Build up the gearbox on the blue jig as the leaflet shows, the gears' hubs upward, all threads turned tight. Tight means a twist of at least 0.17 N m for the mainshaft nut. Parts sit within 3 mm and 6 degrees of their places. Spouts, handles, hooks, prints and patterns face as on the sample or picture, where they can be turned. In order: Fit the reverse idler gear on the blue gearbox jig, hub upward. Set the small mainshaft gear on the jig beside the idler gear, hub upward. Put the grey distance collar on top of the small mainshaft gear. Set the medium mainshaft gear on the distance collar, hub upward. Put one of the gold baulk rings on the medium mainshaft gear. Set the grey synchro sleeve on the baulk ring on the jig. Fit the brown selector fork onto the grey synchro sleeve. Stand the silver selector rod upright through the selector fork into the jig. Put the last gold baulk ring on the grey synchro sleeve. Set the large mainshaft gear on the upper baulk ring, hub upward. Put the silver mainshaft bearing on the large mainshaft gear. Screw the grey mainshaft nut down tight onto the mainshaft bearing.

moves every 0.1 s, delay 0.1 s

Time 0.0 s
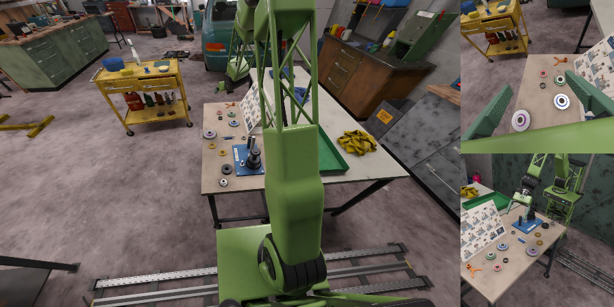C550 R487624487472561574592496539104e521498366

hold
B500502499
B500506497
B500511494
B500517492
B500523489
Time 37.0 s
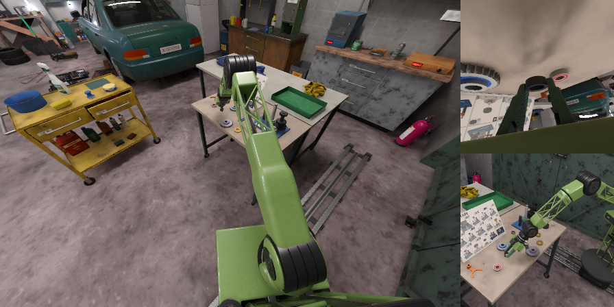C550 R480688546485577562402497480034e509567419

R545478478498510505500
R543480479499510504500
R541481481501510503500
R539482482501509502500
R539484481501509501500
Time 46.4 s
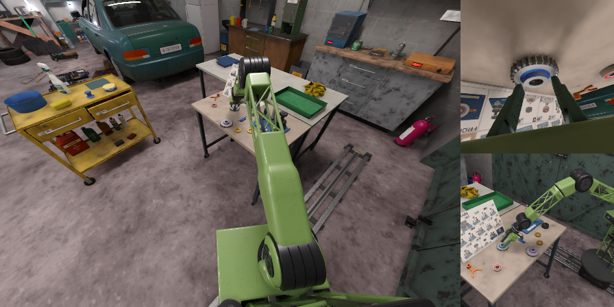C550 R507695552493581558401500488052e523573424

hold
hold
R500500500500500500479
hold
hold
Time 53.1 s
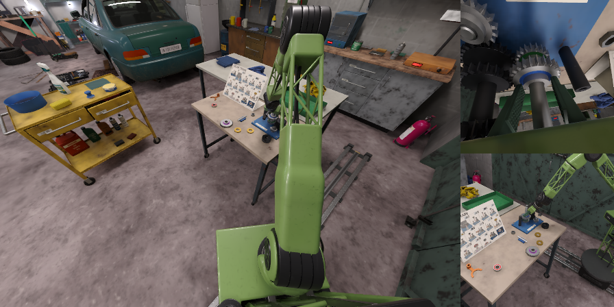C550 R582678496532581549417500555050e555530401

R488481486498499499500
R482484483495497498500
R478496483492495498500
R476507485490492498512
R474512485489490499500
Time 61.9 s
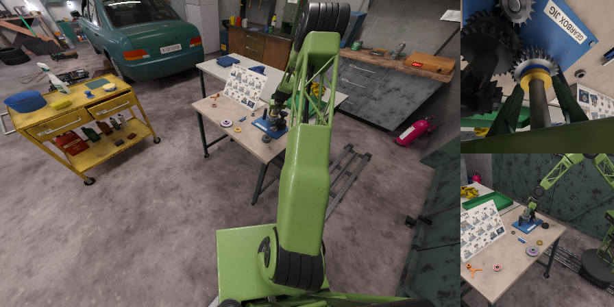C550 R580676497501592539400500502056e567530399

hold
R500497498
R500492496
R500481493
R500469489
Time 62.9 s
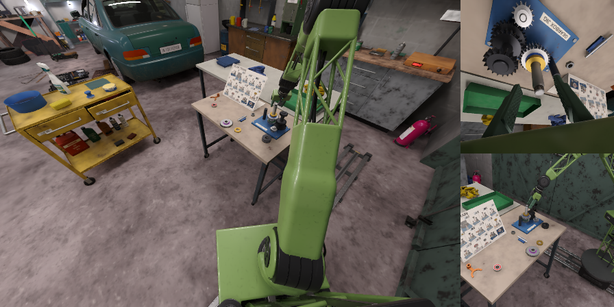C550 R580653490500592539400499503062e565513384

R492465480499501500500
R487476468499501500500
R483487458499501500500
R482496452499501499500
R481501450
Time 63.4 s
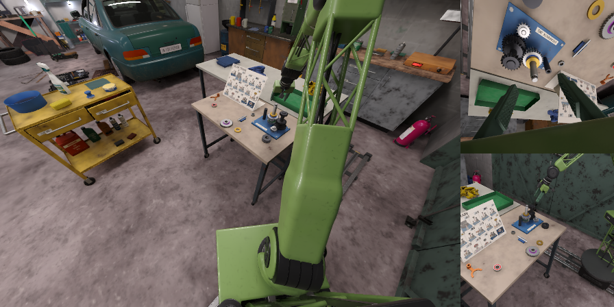C550 R573636473501592539400499505076e559496365

R481508452499500499500
R482518455499501499500
R486530464
R491541475499501500500
R495550486498501500500
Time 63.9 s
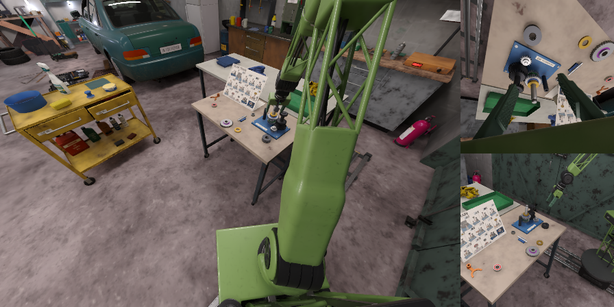C550 R565645450503592538400501506076e555493362

R497553495499502500500
R500554498
R500554499500501500500
R500552500500501501500
R500547500500502501500
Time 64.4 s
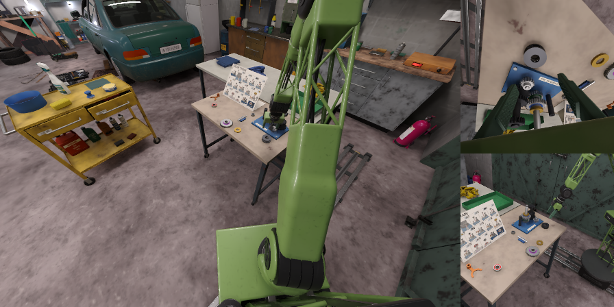C550 R564674448504593537400501509076e557510383

R500537500
R500524500
R500512500
R500504500
R500501500
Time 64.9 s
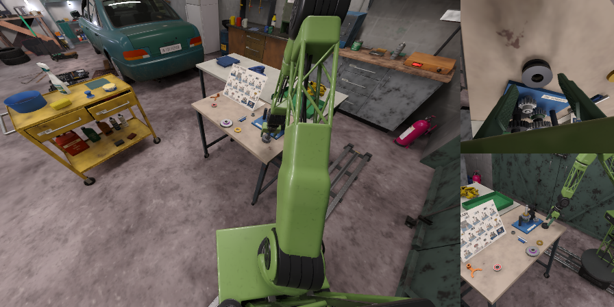C550 R564689448504593537401500511076e557519391

hold
hold
R500504501
R501508503
R501514506
R501517507
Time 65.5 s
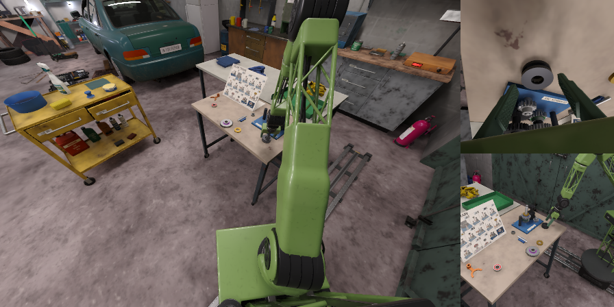C550 R564691448504593537401500511076e558521393

R501517507
R501514506
R500510504
R500507502
R500504501
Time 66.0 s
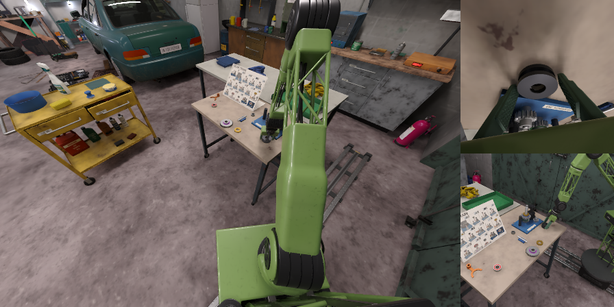C550 R564698452504593537401500511076e558528398

hold
hold
R500500500500500500479
hold
hold
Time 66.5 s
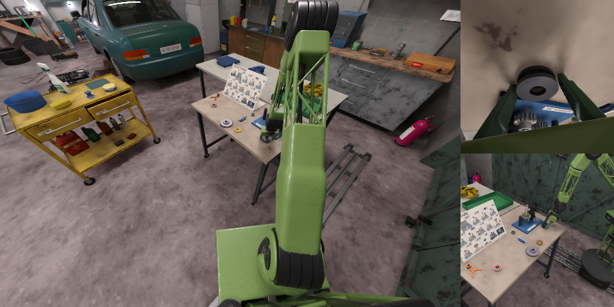C550 R564699452504593537401500511073e558529399

hold
hold
hold
hold
hold
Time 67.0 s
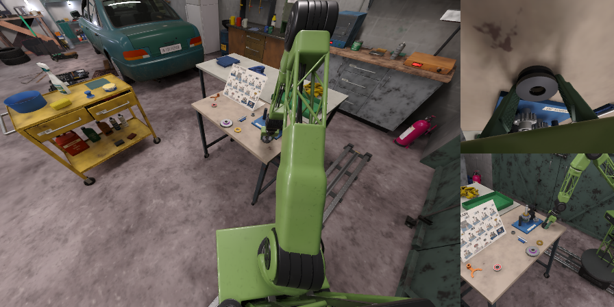C550 R564699452504593537401500511065e558529399

R500495500
R500488500
R501475503
R503466507
R506458514
R508456521500499499500
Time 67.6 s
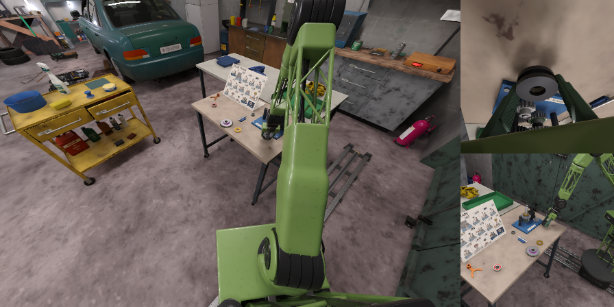C550 R565689454504593537401500511065e558519391

R509455526
R509456527500499499500
R510457527500498500500
R510457527501498500500
R511458528501498500500
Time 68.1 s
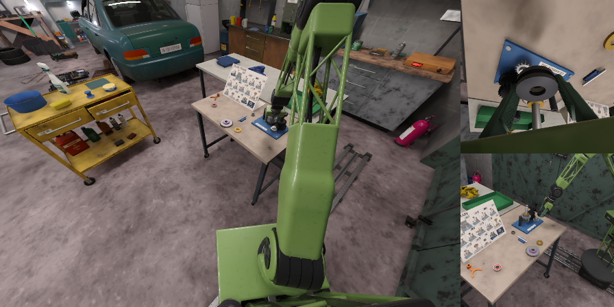C550 R570668466504593536400501508065e559511383

R511460529
R512468534501498500500
R513477539501497501500
R514489539
R513498534501499500500
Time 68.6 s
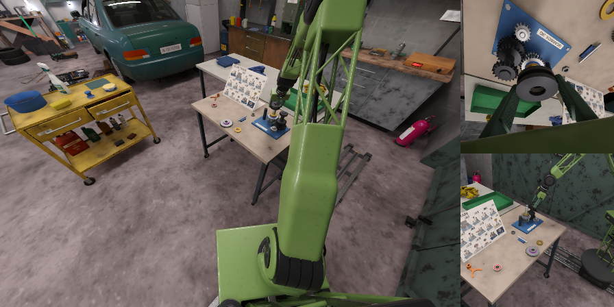C550 R576649486501593537400500504065e563511382

R509502525501499500500
R506503514
R503500506
R500499501
hold
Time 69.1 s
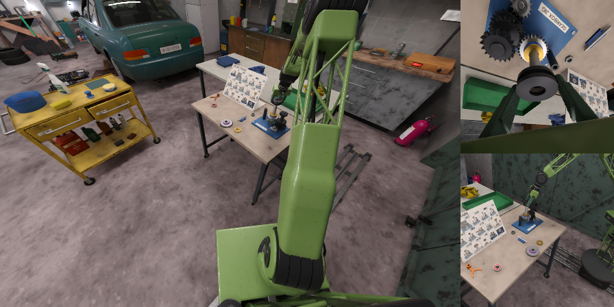C550 R580650496501593537400500503065e565515386

hold
R500502500
R500506500500499500500
R500509500
R500510499
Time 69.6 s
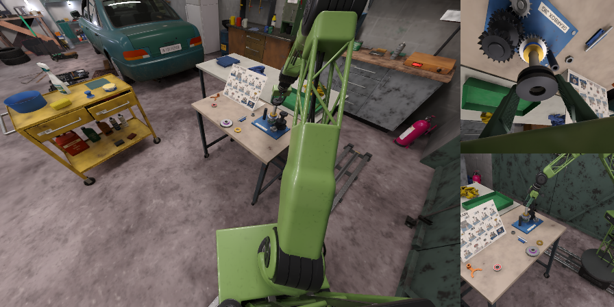C550 R580652496501593537400500502065e565516387

R499510499
R500512500
R500516500
R500521499
R500524499
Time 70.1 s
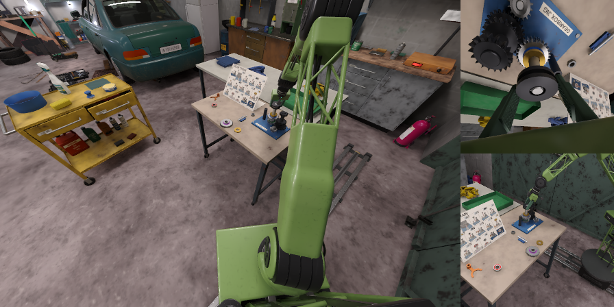C550 R580659496501593537400500502065e565520391

R500524499
R500520500
R500516500
R500509500
R500505499
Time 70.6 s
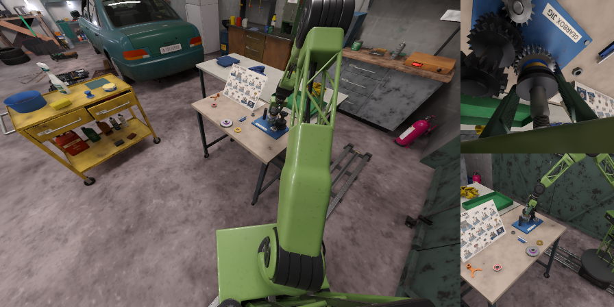C550 R580673496501593537400500502065e567527397

R500502499
hold
hold
R500501500500500500510
R500501500500500500508
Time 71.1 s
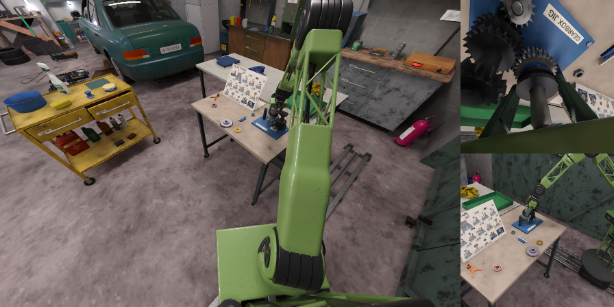C550 R580674496501593537400500502065e567528397

hold
hold
R500499500
R500495498
R500488495
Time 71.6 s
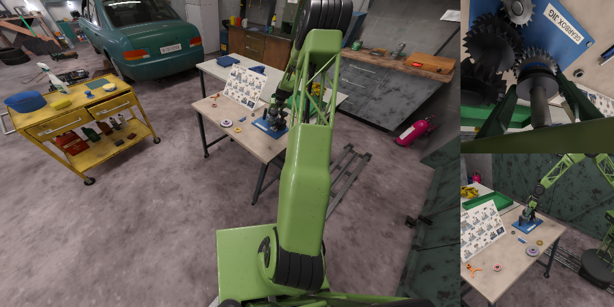C550 R580674496501593537400500502073e567528397

R499476491
R499465488
R499455487500501500500
R500451489500501501460
R498451493500502501500
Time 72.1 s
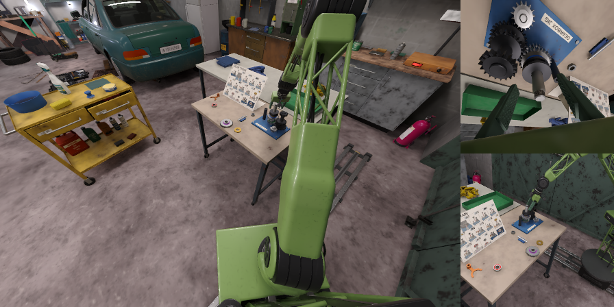C550 R580654490501593538400500503073e565514385

R495455500499502501500
R485464509
R475474517499499501500
R465486524
R459495529500498501500
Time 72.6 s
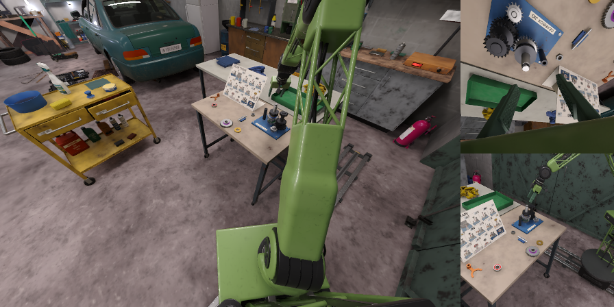C550 R569636496500593536400498504057e558508381

R457500531500497500500
R457499531500497500500
R456500530
R456501530500499501500
R456500531500498500500
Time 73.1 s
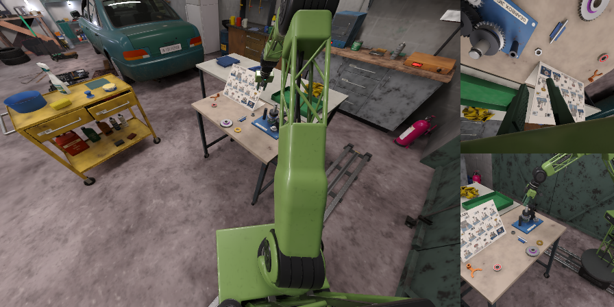C550 R546636512498593536400498500033e546517390

R456500531500498500500
R456500530
R457500530500499500500
R457500531
R457501531
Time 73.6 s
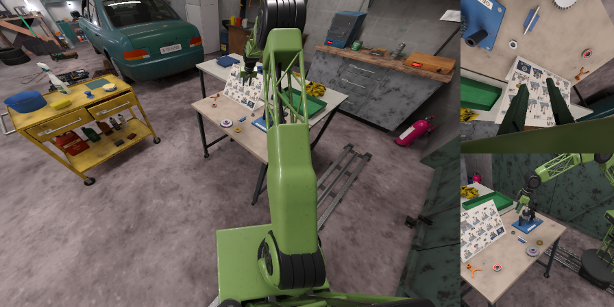C550 R522636528497594534400498498033e532530401

R457500531501500499500
R457500531
R456501531502500500500
R457501531502501500500
R458501531502502499500
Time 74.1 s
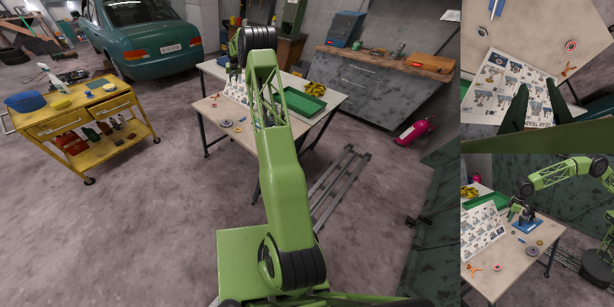C550 R501636543498593536400499498033e521545409

R458506531502502499500
R462515528502503499500
R467525525502504499500
R476538519502504500500
R485547512502504500500
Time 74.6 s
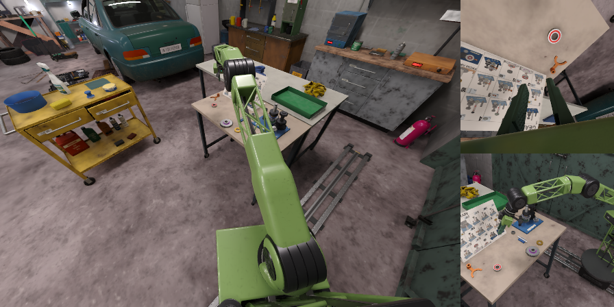C550 R481644558502593538400501504033e507573421

R494550506502504500500
R498553502502503500500
R501553501502503500500
R501552500502503500500
R500548500502503500500
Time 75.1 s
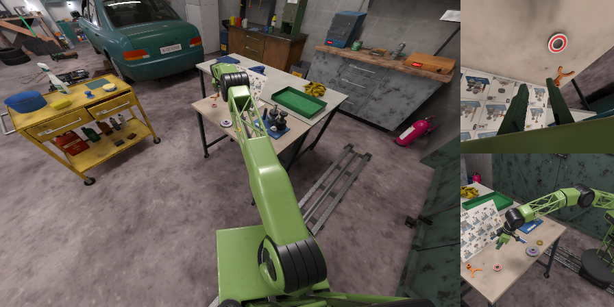C550 R478675560505591541401501511033e503590425

R501540500
R500530500501501501500
R500518500
R501507500500501500500
hold
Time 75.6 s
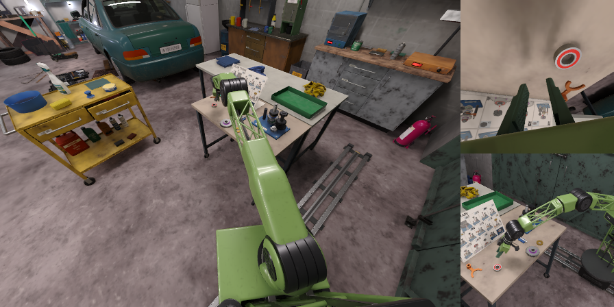C550 R478688560506591542401500513033e502596427

R500501500
hold
hold
B502496502
B507490505
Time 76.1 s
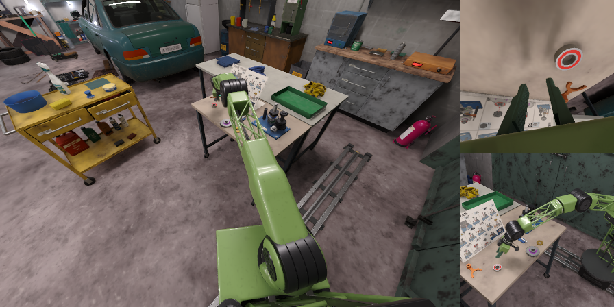C550 R478689560506591542401500514033e502597427

B512484508
B516477511
B521470515
B525463518
R500501500 B528457521
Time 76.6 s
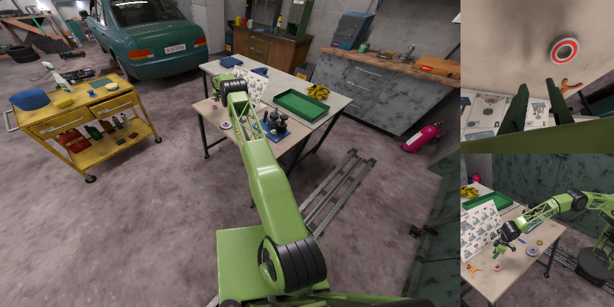C550 R478689560506591542401500514033e501596426

B530453523
B532448525
B533444526
B533441527
B533439528
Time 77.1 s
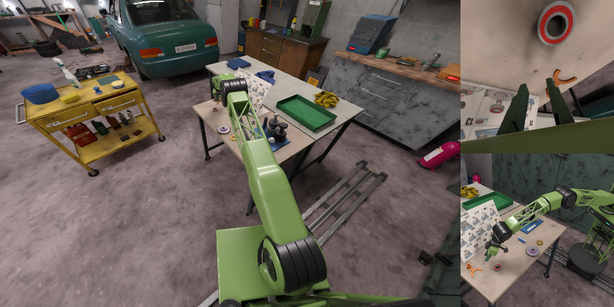C550 R478689560506591542401500514033e502596427

B532438529
B531437529
B529437528
B526439527
B524442526
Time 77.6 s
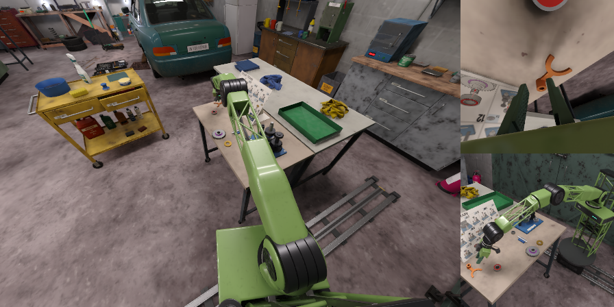C550 R478689560506591542401500514033e500596426

B521446524
B518450522
B515456519
B512462516
B509469513
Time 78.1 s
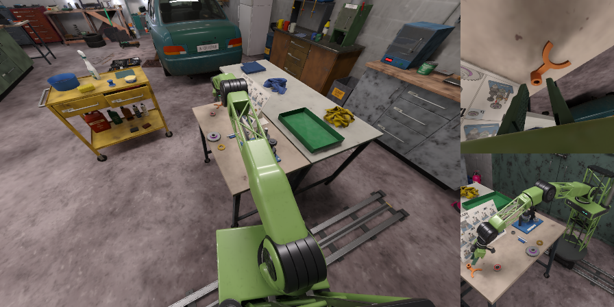C550 R478689560506591542401500514033e502596427

B507477510
B505485507
B502493503
hold
hold
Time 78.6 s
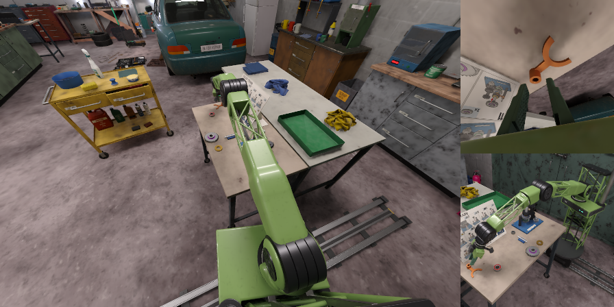C550 R478689560506591542401500514033e502596427

hold
hold
R501504502
R502508504
R504514507
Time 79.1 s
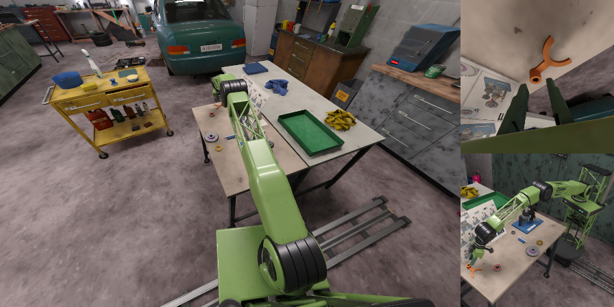C550 R478690561506591542401500514033e502597427

R504516509
R503518508
R502515507
R501510505
R500508504
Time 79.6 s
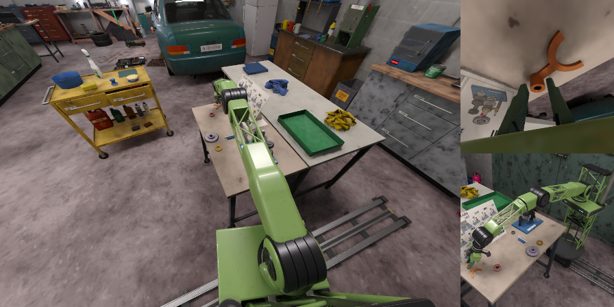C550 R480698565506591542401500514033e503609430

hold
hold
R500499500500500500480
hold
hold
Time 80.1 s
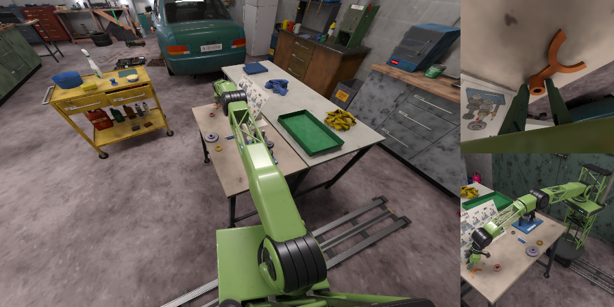C550 R480699565506591542401500514026e503613430

hold
hold
hold
hold
hold
R500494500
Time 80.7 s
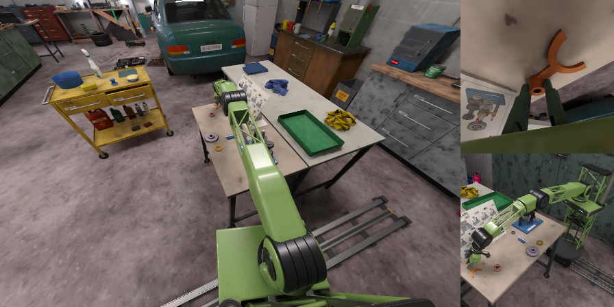C550 R480699565506591542401500514025e503613430

R501488499
R502480496499499500500
R504477491497496499500
R507480482495492499500
R511487474493489499500
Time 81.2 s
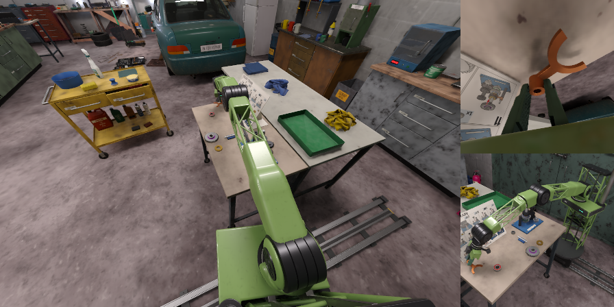C550 R482690561505592539400502507025e505600429

R515490465491484499500
R518491457489481499500
R521488453489479501500
R522489452490479502500
R522489451492479502500
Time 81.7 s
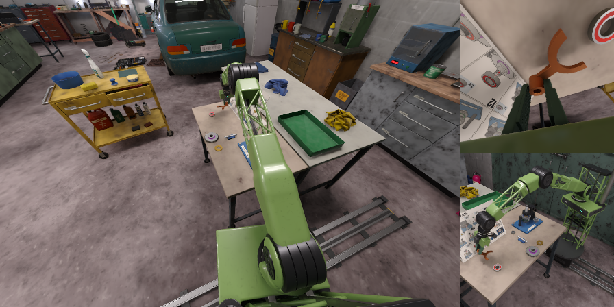C550 R492685539494597523404501473025e514573422

R521488451493479503500
R521488451494479504500
R522488452496479505500
R522487452498480505500
R522488453499481505500
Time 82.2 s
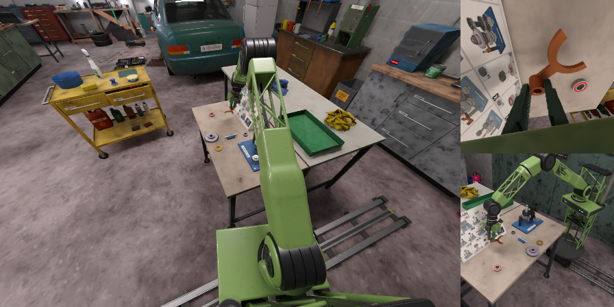C550 R502679516482598512419492442025e524554415

R522488453500482505500
R522488453501482505500
R522487453502483505500
R522488454503484505500
R522488454504484505500
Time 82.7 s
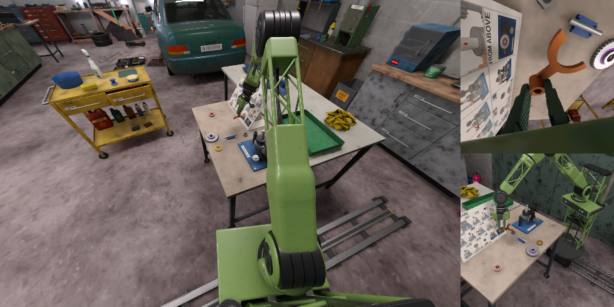C550 R515672488469595507446489417025e538531401

R522488454505484504500
R523490453505485503500
R523493453505486503500
R523496454505486503500
R523499455505487503500
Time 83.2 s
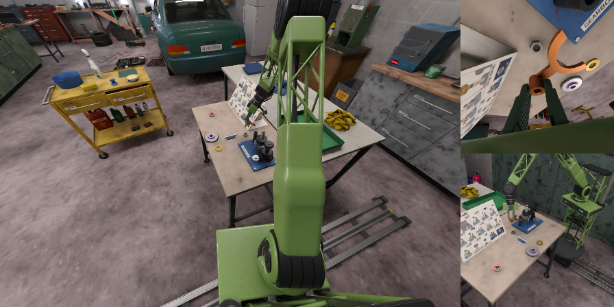C550 R526668465462592508468495405025e547519392

R520502460504490502500
R516504466503493501500
R511504476
R507502484
R503502492
